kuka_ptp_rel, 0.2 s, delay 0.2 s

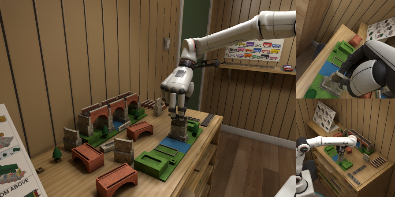R joints -1 17 91 2 107 -149, 532 133 117, -3 2 -100, -33 94 3, 5, tips 21 53 176, 34 80 178, 9 80 177, -15 61 79, -31 60 72. Torso joints 423. Base. Camera 72 667 417, 74 -59 -32, -62 -78 2

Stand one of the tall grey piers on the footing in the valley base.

GRIP(8.3)
SET_thumb({thumb_x -1.2, thumb_y -11.1, thumb_z 2.3})
SET_index({index_x 1.1, index_y 6.0, index_z 1.0})
SET_middle({middle_x 0.7, middle_y 6.0, middle_z 1.2})
